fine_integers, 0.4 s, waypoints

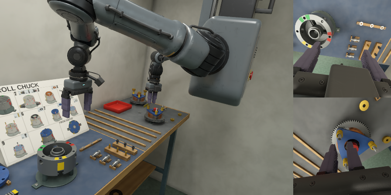R 433 -329 983, 0 1 -100, -49 -87 0, 24. L 447 293 1074, 0 0 -100, 0 -100 0, 94. Base. Camera -107 831 1376, 43 -86 -28, -87 -48 14
43338,-32879,98331,-30332,8020,96,2403,44705,29319,107376,31415,3,2,9400,0,0,0

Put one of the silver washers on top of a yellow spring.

52478,-38409,96191,-30331,8027,23,2403,44702,29347,107405,31416,3,-1,9400,-10,6,-1
